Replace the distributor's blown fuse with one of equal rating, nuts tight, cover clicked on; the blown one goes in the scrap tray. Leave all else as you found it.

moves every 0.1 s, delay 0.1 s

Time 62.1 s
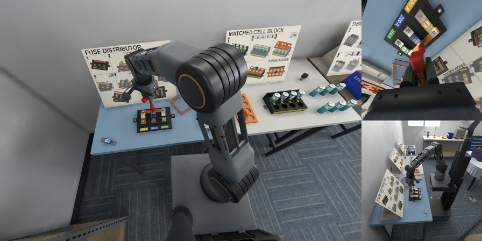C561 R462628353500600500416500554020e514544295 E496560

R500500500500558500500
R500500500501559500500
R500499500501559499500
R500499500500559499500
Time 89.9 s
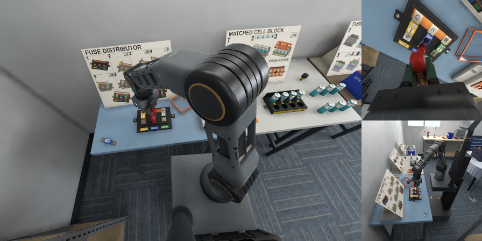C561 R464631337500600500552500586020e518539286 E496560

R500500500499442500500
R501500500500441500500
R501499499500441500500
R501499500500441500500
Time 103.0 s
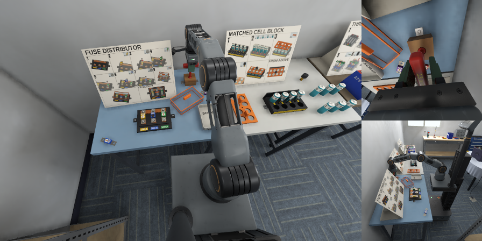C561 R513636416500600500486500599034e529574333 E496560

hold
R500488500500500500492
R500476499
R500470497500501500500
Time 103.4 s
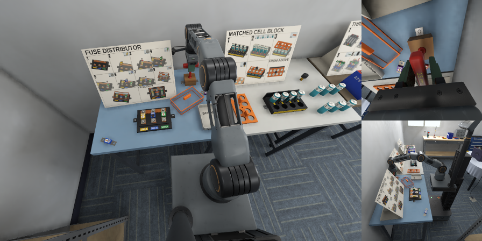C561 R513634416500600500486500599034e529574333 E496560

R498473492500503500500
R492481479500510500500
R486491464500519500500
R482500456500524499500
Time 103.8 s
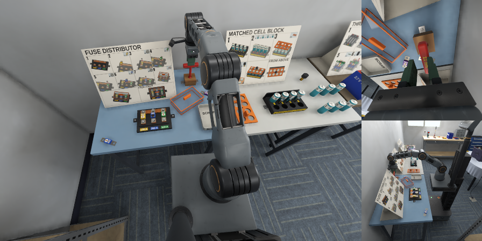C561 R512623411500600500493500600026e529566328 E496560

R478506453500527499500
R475510455500528500500
R472513456499529500500
R470515458499529500500
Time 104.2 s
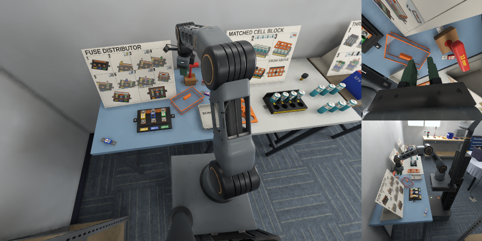C561 R502625391500600501532499595026e527551313 E496560

R468516462500528500500
R466517464500528500500
R464518466499528500500
R462519468499529500500
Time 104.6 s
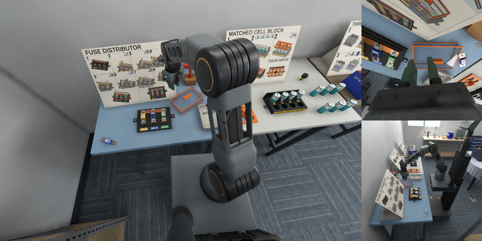C561 R487633372500600501573499569026e521546303 E496560

R461520470500529500500
R460522473500529500500
R461524476500527500500
R469525483500521501500
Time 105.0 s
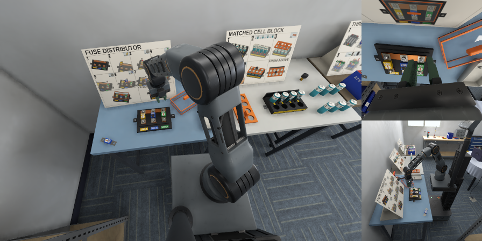C561 R471641360501600500593499536026e514547302 E496560

R479526489500514501500
R490520495500507500500
R497513499
R500506500
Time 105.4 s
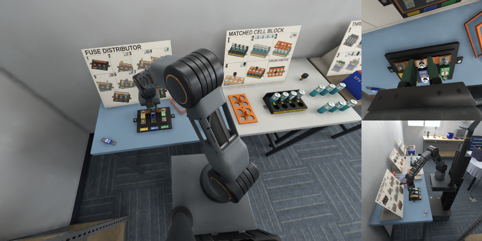C561 R462652354501600500599499514026e507552304 E496560

hold
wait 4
R501500500500500500474
hold
hold
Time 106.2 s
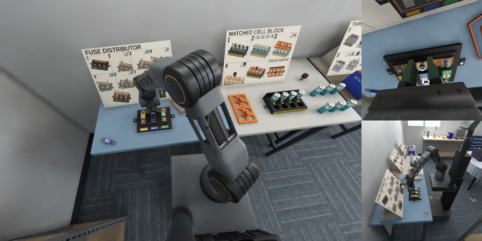C561 R462653354500600500599499514026e507552304 E496560

hold
hold
hold
hold
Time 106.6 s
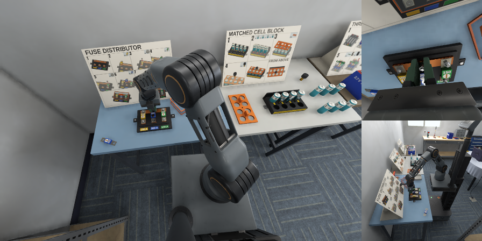C561 R462653354500600500599500514012e507552304 E496560

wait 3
R500491499
R501484495
R504484482
R507490467
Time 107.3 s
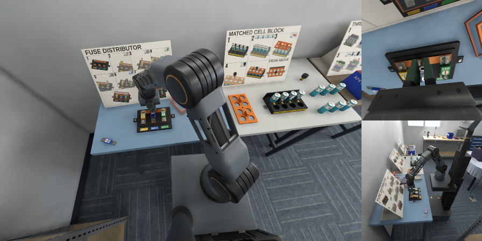C561 R462649352500600500599500514012e509549300 E496560

R507496456
R507503449
R505511449
R504518452
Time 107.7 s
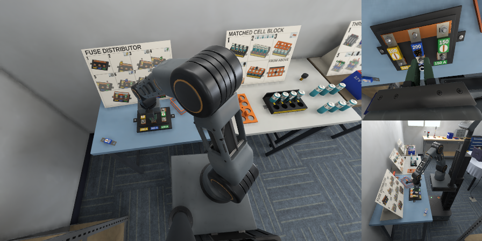C561 R465648336500600501599500514012e512543292 E496560

R503524462
R503526473
R502521485
R501514495
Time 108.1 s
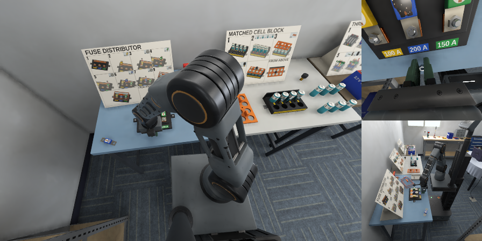C561 R467658318500600501599500515012e510542287 E496560

hold
R500502500
hold
hold
